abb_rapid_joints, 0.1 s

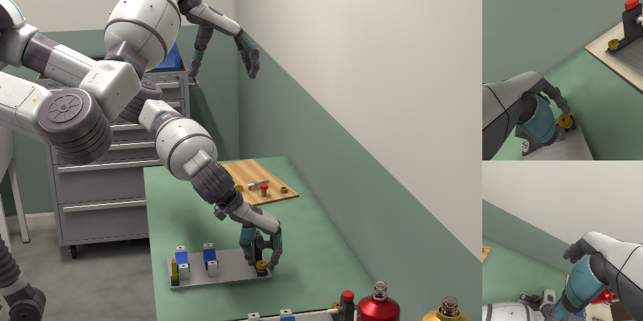R joints 88 37 -50 110 54 -105 54, 700 -123 523, 0 0 -100, 100 0 0, 119, tips 21 -14 152, 30 130 154, 6 130 155. L joints 77 -3 -90 58 30 -71 83, 787 -227 48, 0 1 -100, -99 -15 0, 11, tips 9 -36 153, 35 -80 156, 9 -56 87. Torso joints 545. Camera 699 -1644 892, 3 93 -37, 100 -3 -2
T_ROB_R: MoveAbsJ [88.5,36.9,-50.4,109.7,54.2,-104.6,54.1], vmax, fine, tool0;
T_ROB_R: g_MoveTo 119.0;
T_ROB_R: Set_thumb [21.3,-13.6,151.9];
T_ROB_R: Set_index [29.9,129.6,153.6];
T_ROB_R: Set_middle [5.7,130.3,154.5];
T_ROB_L: MoveAbsJ [76.9,-3.5,-90.2,58.4,29.8,-70.9,82.9], vmax, fine, tool0;
T_ROB_L: g_MoveTo 11.3;
T_ROB_L: Set_thumb [9.0,-36.1,153.2];
T_ROB_L: Set_index [35.1,-79.8,155.8];
T_ROB_L: Set_middle [8.9,-55.9,86.9];
Set_torso [545.2];

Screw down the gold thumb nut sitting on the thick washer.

T_ROB_L: g_MoveTo 16.2;
T_ROB_L: Set_thumb [21.1,-33.1,153.2];
T_ROB_L: Set_index [23.1,-81.8,155.8];
T_ROB_L: Set_middle [8.9,-55.9,87.0];
